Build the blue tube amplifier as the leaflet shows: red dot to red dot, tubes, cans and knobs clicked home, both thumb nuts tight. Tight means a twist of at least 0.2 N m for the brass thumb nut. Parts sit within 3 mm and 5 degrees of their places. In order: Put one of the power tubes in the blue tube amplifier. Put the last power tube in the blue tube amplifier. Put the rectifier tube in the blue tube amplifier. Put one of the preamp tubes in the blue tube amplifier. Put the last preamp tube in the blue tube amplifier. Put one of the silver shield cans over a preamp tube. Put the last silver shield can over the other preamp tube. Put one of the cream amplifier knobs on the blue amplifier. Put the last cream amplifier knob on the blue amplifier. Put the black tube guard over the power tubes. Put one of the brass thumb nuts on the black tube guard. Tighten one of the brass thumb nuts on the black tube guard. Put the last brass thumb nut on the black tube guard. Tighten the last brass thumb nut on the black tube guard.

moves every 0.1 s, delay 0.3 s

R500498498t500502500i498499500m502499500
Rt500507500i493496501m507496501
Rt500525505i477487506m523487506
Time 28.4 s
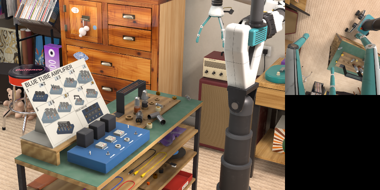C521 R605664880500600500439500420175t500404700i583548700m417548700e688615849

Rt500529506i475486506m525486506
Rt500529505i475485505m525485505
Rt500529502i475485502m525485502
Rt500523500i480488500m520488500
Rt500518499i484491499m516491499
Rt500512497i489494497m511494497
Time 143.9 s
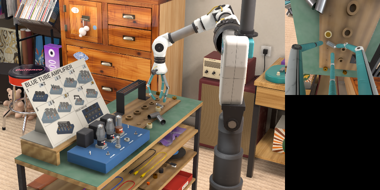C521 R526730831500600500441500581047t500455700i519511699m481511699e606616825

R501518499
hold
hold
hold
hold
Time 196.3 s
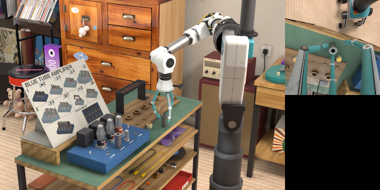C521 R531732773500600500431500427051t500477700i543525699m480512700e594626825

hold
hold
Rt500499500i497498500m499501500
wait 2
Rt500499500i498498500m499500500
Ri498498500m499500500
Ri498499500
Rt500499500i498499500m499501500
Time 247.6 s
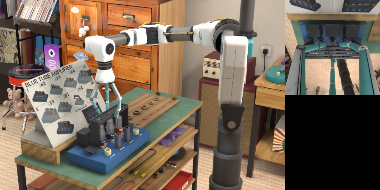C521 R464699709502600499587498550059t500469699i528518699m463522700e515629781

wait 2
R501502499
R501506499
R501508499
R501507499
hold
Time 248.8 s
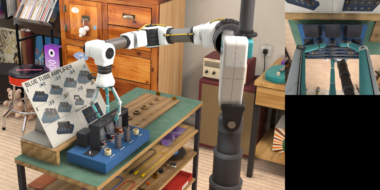C521 R464703709502600499587498550058t500469699i528518699m463522700e515632781

R501500499t500490500i508504500
Rt500496500i502500500m500499500
Rt500499500i499498500m503498500
Rt500502500m503498499
Rt500502500
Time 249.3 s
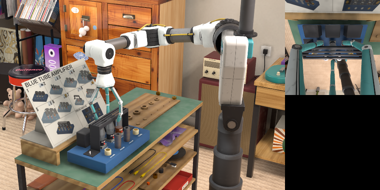C521 R464703709502600499587498550089t500453700i541525700m451529700e515632781

Ri499499500
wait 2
R501487498t500506500i495497500m505497500
R501474499t500511500i491494500m510494500
R504459505501499500500t500512500i490494500m510494500
R510453515501499500500t500512500i489494500m510494500
R520465533t500506500i495497500m510494500
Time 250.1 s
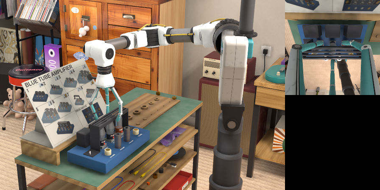C521 R464703709502600499587498550081t500456700i538522700m454526699e515631781

R531484550500499500500t500505500i495497500m510494500
R537502563500499500500i497498500m510494500
R541512569t500507499i492495498m505497499
R541516569500499500500t500501500i499499500m501499500e562500555
R542518569m502499500e565499550
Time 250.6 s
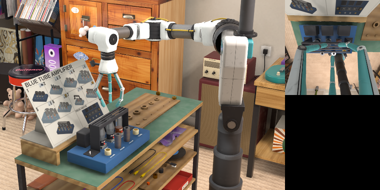C521 R470689720502600500586499550046t500473700i525514700m472516700e524625793

R542518568501499500500
R542517568i501501500m502499500
R541517569501499500500
R541517569
R541517569500499500500
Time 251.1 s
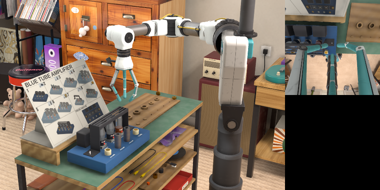C521 R486696748501600500586499552039t500474700i523513700m477513699e550626814

R542518569
R541517569500499500500
R541517569501499500500
R541517569501499500500
R542517569501499500500
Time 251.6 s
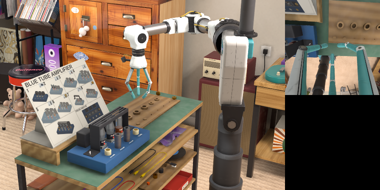C521 R502704776501600499585499553039t500474700i523513699m477513699e579623824

R542517569
R542517570501499500500
R541518570
R541517570
R541517570501499501500
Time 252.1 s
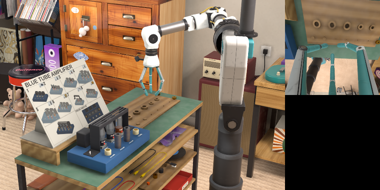C521 R518711804501600500584499554039t500474700i523513699m477513699e603617825

R541517570e528491495
R542517570501499501500e522494495
R541517569e517496496
R540517566e512498497
R537516561501499500500
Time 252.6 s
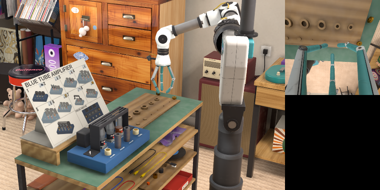C521 R532718830501600500584499555039t500474700i523513699m477513699e615612824

R528517545
R517518527
R508514512
hold
R501502500
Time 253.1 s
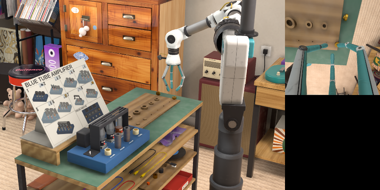C521 R547725856501600500583500556039t500474700i523513699m477513699e619611822

hold
hold
hold
hold
hold
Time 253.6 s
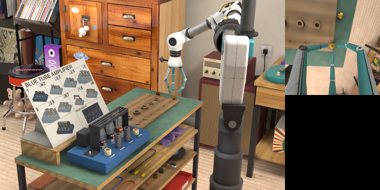C521 R549730859501600501583499556039t500474700i523513699m477513699e618612823

R500498498
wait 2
R500509497500495501500
R501519497499491501500
R501526497499491501500
R501525498
R501517498
hold
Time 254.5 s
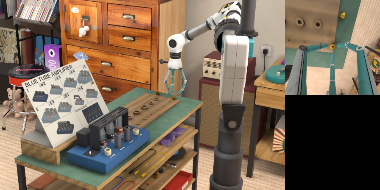C521 R549734859500600500579500561039t500474700i523513699m477513699e616613823

hold
hold
R500499498
hold
Rt500503500i498499500m502499500
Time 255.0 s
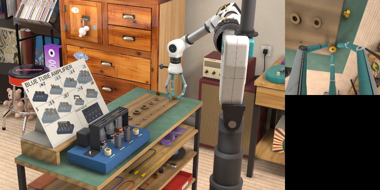C521 R549739858499600500578501563039t500474700i523513699m477513699e614614824

Rt500506500i496498500m504498500
Rm504498500
Rt500506500i496497500m504498500
Rt500506500i496497500m504498500
Rt500506500i496497500m504498500
Rt500506500i496498500m504498500
Rt500501500i499500500m499500500
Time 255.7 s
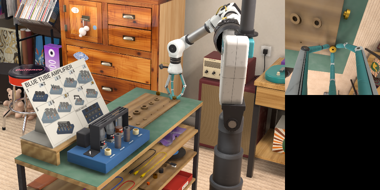C521 R549739859499600500578501563027t500482700i518510699m482510699e614614824

Rt500506498i493496498m507496498
Rt500510496i487492495m513492495
Rt500514494i482489492m519489492
Rt500513495i483490493
hold
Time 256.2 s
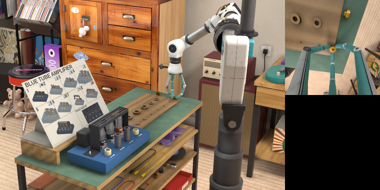C521 R548739858499600500578501563021t500486700i515509700m484510700e614614824

Ri484492494m517490494
hold
hold
Rt500506498i492495497m509495497
Rt500499500i500499500m501500500
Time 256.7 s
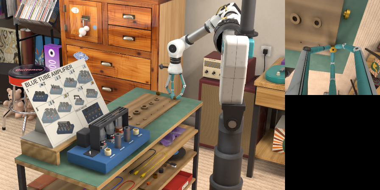C521 R549739859499600500578501563019t500487699i514508699m484510699e614614824

Ri501500500m499500500
Rt500499500i501501500m499501500
Rt500498500i501501500m498501500
Rt500497500i502501500m498501500
Rt500493500i504502500m496502500
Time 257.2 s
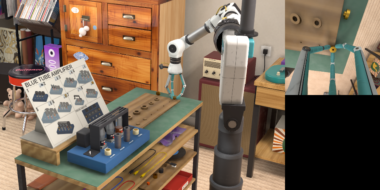C521 R548739858499600500578501563022t500485699i516509699m483510700e614614824

Ri503502500m498501500
Rm500500499
Rm501499500
Rt500499501
hold
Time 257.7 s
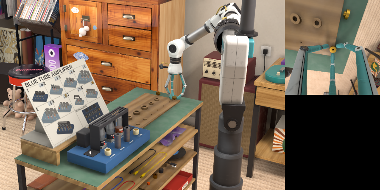C521 R549739858499600500578501563033t500478699i520511699m480512700e614614824

hold
hold
R502499499
R503499499
hold
R502499499
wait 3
Rt500504500i498499500m503498500
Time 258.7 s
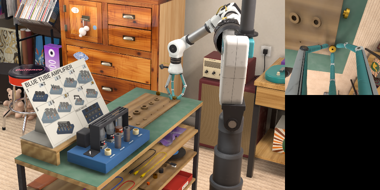C521 R549739859499600500578501563033t500477700i520511699m480512700e614614824

Rt500506500i496498500m505497500
Rt500506500
R501498498t500506500i496498500m505497500
Rt500502499i496498500m505497499
Ri500499500m501499499
Rt500507497i494496497m507495497
Rt500513496i487493495m513492495
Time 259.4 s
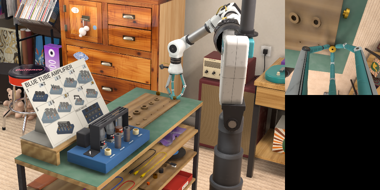C521 R549739859499600500578501563023t500483700i516509700m485509700e614614824

Rt500516495i482490493m518489493
Rm519489493
Rt500513496
Ri484491494m519488492
hold
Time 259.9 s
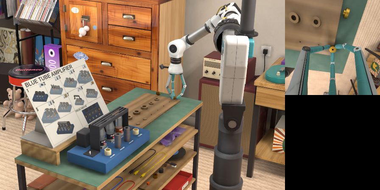C521 R549739859499600500578501563019t500486699i514508699m485509699e614614824

hold
R500486498500498500500
R499475495500496500500
R489470477500490500500
R479473457500484500500
R469479438500479500500i483492494m518488493
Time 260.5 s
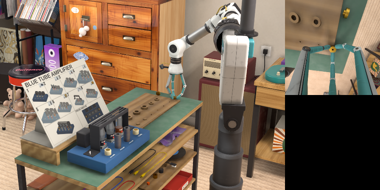C521 R549739859500600500578501563019t500486699i514508699m486509699e615614824

R464484429500476500500e491507503
R462487424500475500500
R461488423500475500500
R461488423500475500500
R460488423499475500500
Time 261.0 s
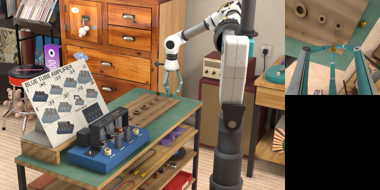C521 R541730843499600500563501578019t500486699i514509699m485509699e617612823

R461488423499476500500
R462489423499476500500
R462489423499476500500
R461488423499475500500
R461488423500475500500
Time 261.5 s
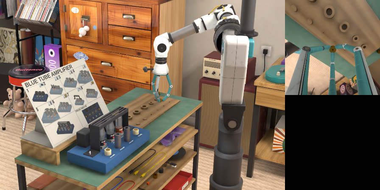C521 R524725810499600499529501596019t500486699i514509699m485509700e603618825

R461488423500475500500e437518493
R461489423500475500500e433516489
R461488423500475501500
R461489423500475501500
R462488424500476501500
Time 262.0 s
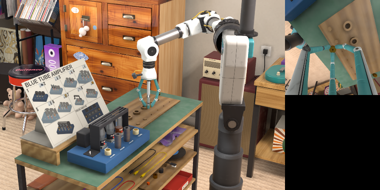C521 R508721780500600499496501600019t500486699i514509699m485509700e578626824

R463489426499477500500
R466490431499478500500
R475499448499483500500
R485507466500488501500
R494509484
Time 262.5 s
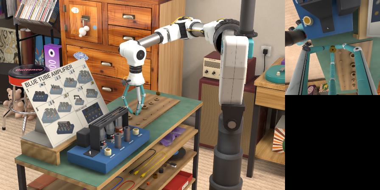C521 R494718753500600499466501594019t500486699i514509699m485509700e555630815

R499506493
hold
Rt500512496m519489492
hold
hold
